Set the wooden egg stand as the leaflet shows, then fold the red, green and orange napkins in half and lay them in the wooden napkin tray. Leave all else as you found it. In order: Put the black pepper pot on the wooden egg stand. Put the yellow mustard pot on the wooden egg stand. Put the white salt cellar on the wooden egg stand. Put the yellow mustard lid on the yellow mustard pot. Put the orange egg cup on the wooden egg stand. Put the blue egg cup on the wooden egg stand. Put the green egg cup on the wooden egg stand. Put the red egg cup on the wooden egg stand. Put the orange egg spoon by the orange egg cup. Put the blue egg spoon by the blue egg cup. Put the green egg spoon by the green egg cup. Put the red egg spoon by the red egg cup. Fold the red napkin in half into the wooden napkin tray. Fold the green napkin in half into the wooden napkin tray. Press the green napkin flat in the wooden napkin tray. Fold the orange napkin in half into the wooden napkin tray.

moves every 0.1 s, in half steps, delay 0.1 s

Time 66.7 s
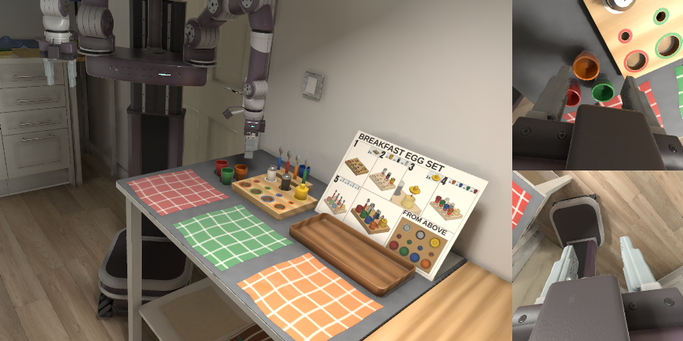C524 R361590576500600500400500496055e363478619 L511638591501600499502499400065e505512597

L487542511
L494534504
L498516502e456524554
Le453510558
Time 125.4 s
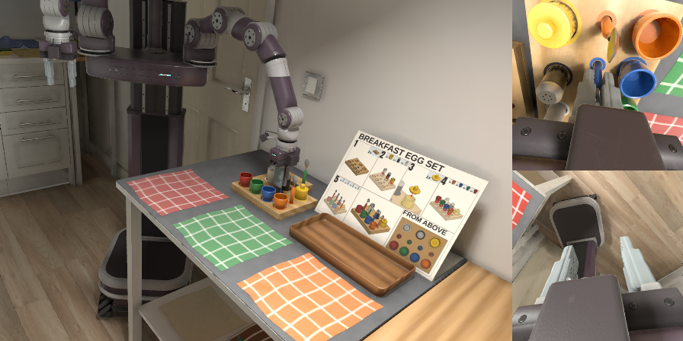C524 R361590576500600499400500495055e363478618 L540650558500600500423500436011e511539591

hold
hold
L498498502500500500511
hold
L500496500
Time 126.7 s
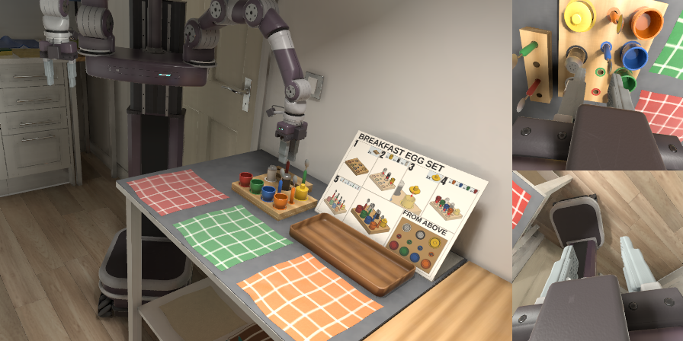C524 R361590576500600500400500495055e363478618 L545627563500600499423500436031e510521596

L567498577
L567502577500500500503
L560514569
L549532560
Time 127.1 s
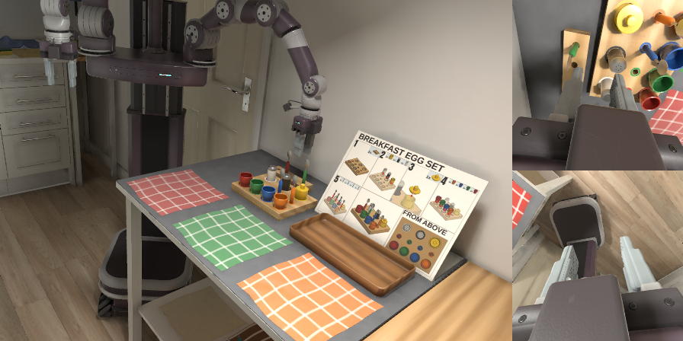C524 R361589576500600499400500496055e363478618 L559627578499600499423499436037e518521605

L529550538
L509560513
L498552502
L496538500
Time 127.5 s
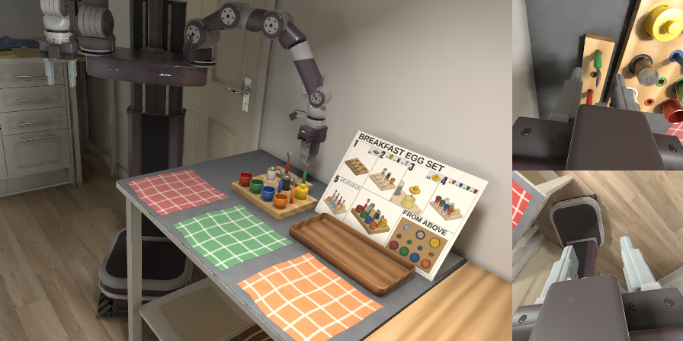C524 R361589576500600499400500496055e363478618 L564639585499600500423499436037e524530609

L498518500
hold
hold
hold
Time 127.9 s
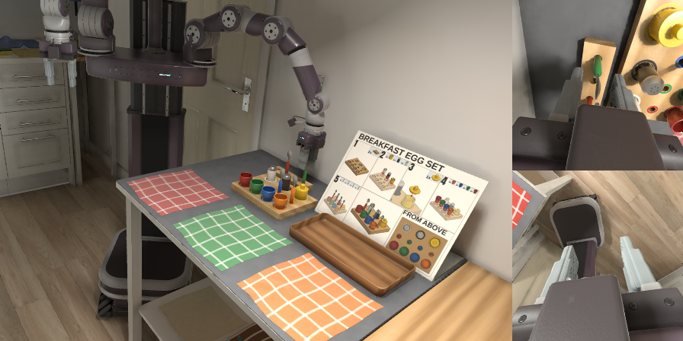C524 R361590576500600499400500495055e363478618 L565642584499600500423499436037e525534609

L496510502500500500497
L496520502500500500492
L496524502
L498524502
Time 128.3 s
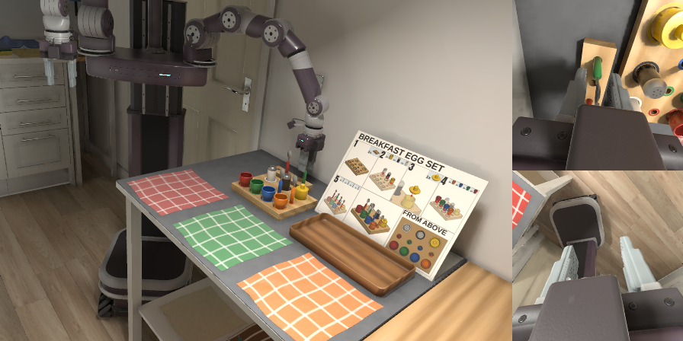C524 R361590576500600499400500495055e363478618 L564646585499600500423499436029e525536608

L498520500
L496514502
L498506502
L498500502500500498497
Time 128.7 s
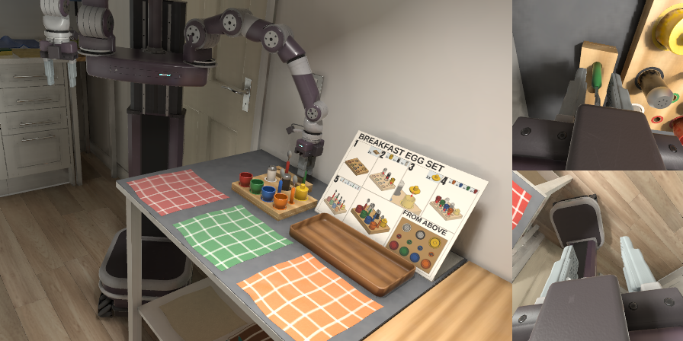C524 R361590576500600499400500495055e363478618 L564650585499600500423499436029e526540608

hold
L498498500500500500473
hold
L498498502
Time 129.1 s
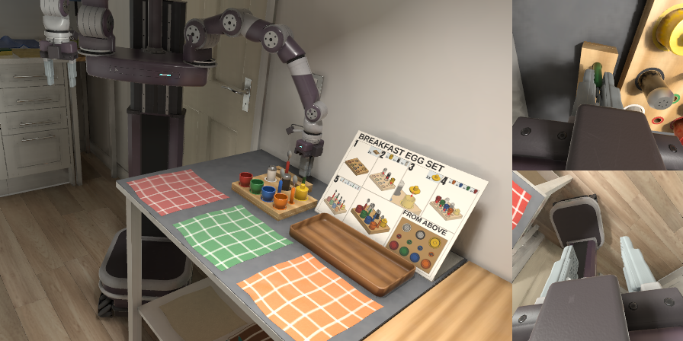C524 R361590576500600499400500495055e363478618 L564650584500600500423500436011e525541608

hold
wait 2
L498482502
L498460502
L498434500
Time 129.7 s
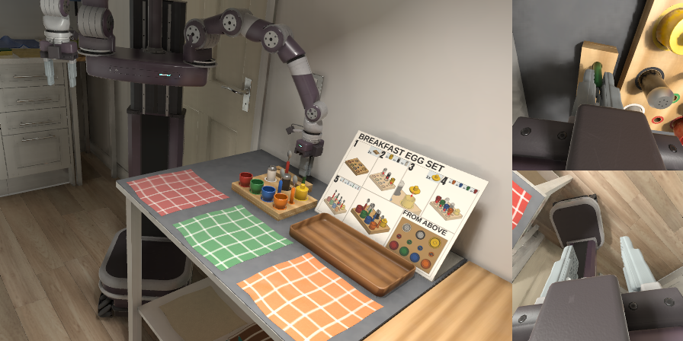C524 R361590576500600499400500495055e363478618 L564649585500600500423500436011e525540608

L496418500
L490412499
L479418492
L454444480
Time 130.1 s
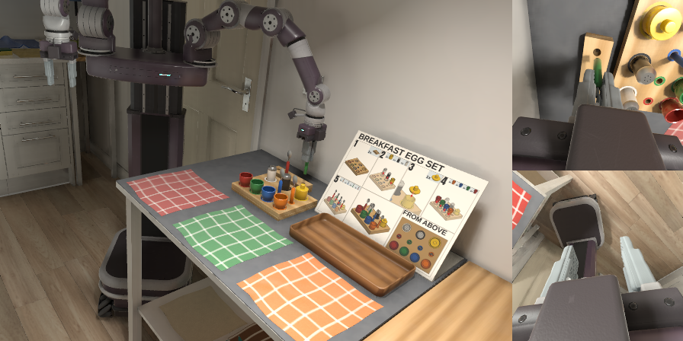C524 R361590576500600500400500496055e363478618 L564633584500600500423500436011e523526609

L431474470
L419490465
L417496465
L417498463
